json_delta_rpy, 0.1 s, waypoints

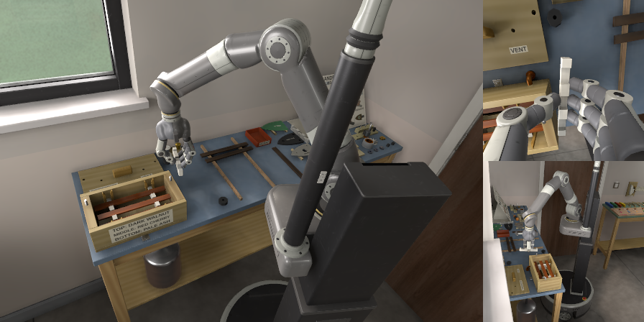R 374 460 146, 2 -7 -100, 20 -98 7, 9, tips 0 -16 176, 30 16 178, 0 16 178, -30 16 178. Base. Camera -500 416 866, 75 -17 -63, -13 -99 11

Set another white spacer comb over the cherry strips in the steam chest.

{"arm": {"position": {"x": -78.6, "y": 48.0, "z": 27.3}, "rotation": {"roll": 0.6, "pitch": 0.5, "yaw": 7.5}, "grip": 0.00, "thumb": {"thumb_x": 0.0, "thumb_y": 13.4, "thumb_z": -5.8}, "index": {"index_x": 0.0, "index_y": -6.3, "index_z": -2.5}, "middle": {"middle_x": 0.0, "middle_y": -7.6, "middle_z": -2.9}, "ring": {"ring_x": 0.0, "ring_y": -6.4, "ring_z": -2.4}}}
